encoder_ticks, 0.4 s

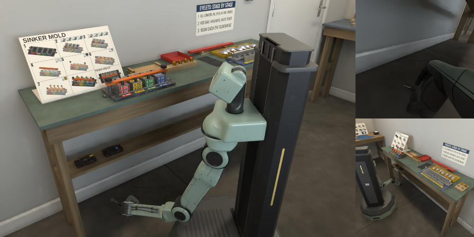R joints 27 16 60 -48 -59 125, 540 -390 61, 43 -28 -86, -54 -84 0, 13, tips 22 34 128, 23 79 130, 8 53 89, -13 48 80. Torso joints 36. Base. Camera 336 900 1420, -9 -87 -49, -99 11 -1
2360,2225,2731,1503,1375,3476,13,22,34,128,23,79,130,8,53,89,-13,48,80,36,0,0,2048

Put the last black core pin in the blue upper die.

2360,2224,2734,1504,1373,3474,14,22,33,129,23,79,131,8,53,89,-13,48,79,30,0,0,2048
